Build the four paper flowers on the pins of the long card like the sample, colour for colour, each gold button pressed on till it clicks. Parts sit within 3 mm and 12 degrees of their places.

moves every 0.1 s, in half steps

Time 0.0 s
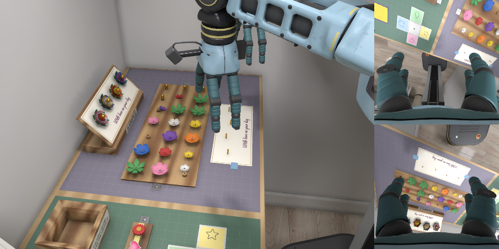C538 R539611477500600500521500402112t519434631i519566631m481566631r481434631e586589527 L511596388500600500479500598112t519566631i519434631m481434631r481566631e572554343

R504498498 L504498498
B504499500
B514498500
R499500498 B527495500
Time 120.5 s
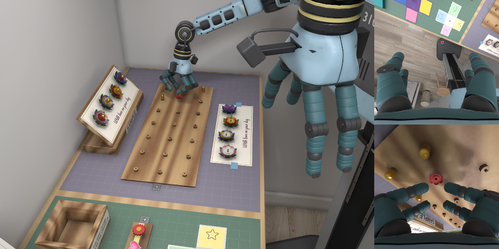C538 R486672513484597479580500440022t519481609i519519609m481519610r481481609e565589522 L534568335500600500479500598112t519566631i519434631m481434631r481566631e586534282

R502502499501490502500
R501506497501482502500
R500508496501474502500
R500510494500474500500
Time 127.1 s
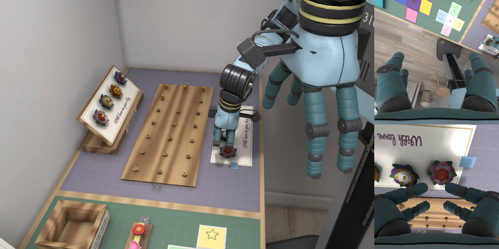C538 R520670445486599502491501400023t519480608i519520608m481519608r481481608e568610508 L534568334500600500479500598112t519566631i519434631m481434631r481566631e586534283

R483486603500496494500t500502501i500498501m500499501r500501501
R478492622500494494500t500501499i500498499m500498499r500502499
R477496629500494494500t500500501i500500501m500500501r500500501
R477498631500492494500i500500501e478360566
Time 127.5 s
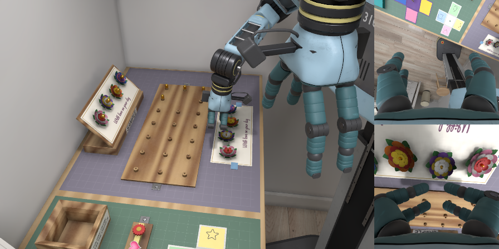C538 R516669465490599501494501400021t519481609i519519609m481518609r481482609e568595520 L534568335500600500479500598112t519566631i519434631m481434631r481566631e586534282

R477498631500492494500t500500501i500500501e472360551
R475496626500492494500e502408532
R474496624500492496500e550476511
R476496628502494495500e580530494
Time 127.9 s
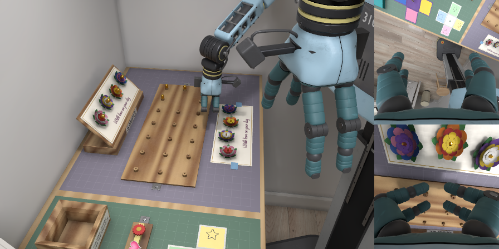C538 R512669485493600500499500400021t519481609i519519609m481519609r481481609e568578526 L533568335500600500479500598112t519566631i519434631m481434631r481566631e586534282

R481496634502494495500e583550485
R483498635501494493500e555538486
R483502633501494493500e523518492
R481504630501494493500
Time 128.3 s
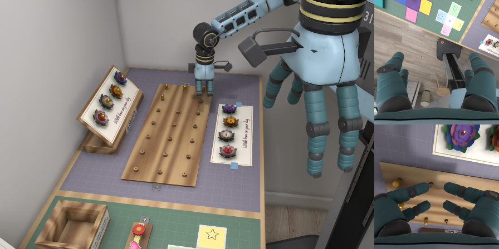C538 R508669507497600499503499400021t519481609i519519609m481519609r481481609e578584524 L534568335500600500479500598112t519566631i519434631m481434631r481566631e586534282

R480508626502494495500
R484512607502496495500
R489514583503496497500
R495512550
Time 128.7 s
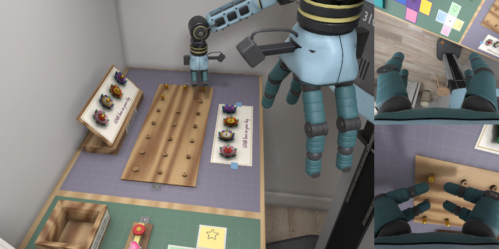C538 R505671524500600499506499400021t519481609i519519609m481519609r481481609e575583525 L534568335500600500479500598112t519566631i519434631m481434631r481566631e586534282

hold
hold
hold
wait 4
R503498497
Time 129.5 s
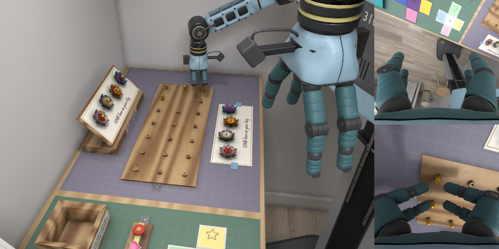C538 R505671526500600500506500400021t519481609i519519609m481519609r481481609e574583525 L534568335500600500479500598112t519566631i519434631m481434631r481566631e586534282

hold
hold
hold
R503514497
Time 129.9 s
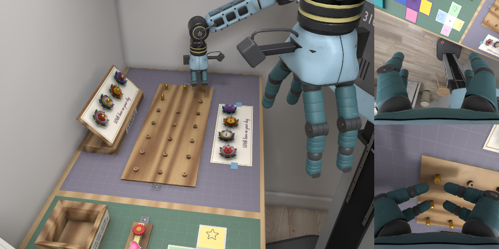C538 R505671525500600500506500400021t519481609i519519609m481519609r481481609e574583525 L534568335500600500479500598112t519566631i519434631m481434631r481566631e586534282

R502528495
R500534496
R501528497
R502518499
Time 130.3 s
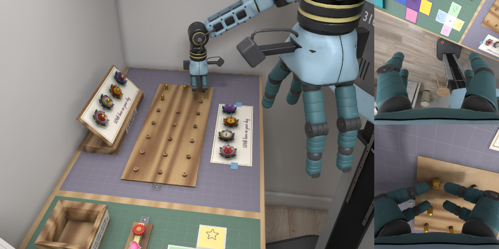C538 R505676525500600500506500400021t519481609i519519609m481519609r481481609e572585524 L534568335500600500479500598112t519566631i519434631m481434631r481566631e586534282

R502512499t500505500i500495500m500495500r500505500
R502508499
Rt500505500i500495500m500495500r500505500
R502502499t500505500i500495500m500495500r500505500
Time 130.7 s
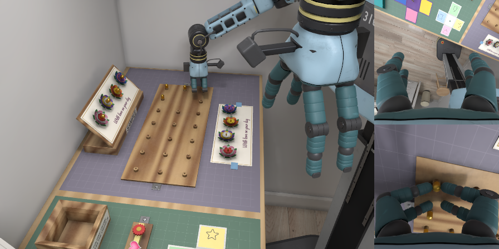C538 R505678525500600500506500400011t519487609i519514609m481514609r481486609e572585524 L534568335500600500479500598112t519566631i519434631m481434631r481566631e586534282

Rt500505500i500495500m500495500r500505500
R502494499t500500499i500500499m500495500r500505500
R502486499t500499499i500500499m500495500r500505500
R502474499i500500499m500495500r500505500
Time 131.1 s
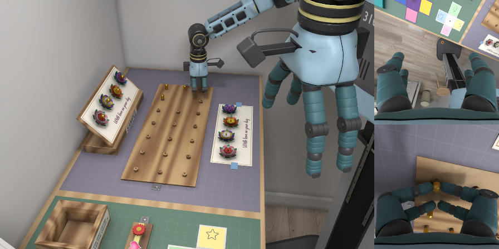C538 R505677525500600500506500400010t519487609i519514609m481509609r481491609e572585524 L534568335500600500479500598112t519566631i519434631m481434631r481566631e586534282

R503466497t500501500m500499500r500501500
R512466486t500503499i500497498m500499498r500501498
R524474470t500504498i500495497m500498497r500502497
R542482445t500503498e549514492
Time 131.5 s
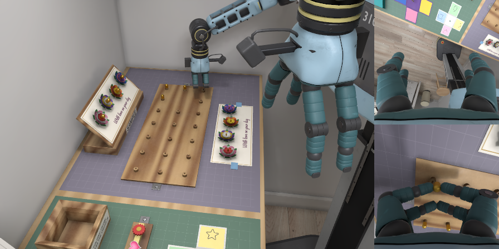C538 R506673523500600500506500400008t519488609i519513609m481507608r481493608e575584525 L534568335500600500479500598112t519566631i519434631m481434631r481566631e586534282

R555488425m500497498r500503498e566534481
R564492410e573544473
R568496404e575546466
R568500404e569544462
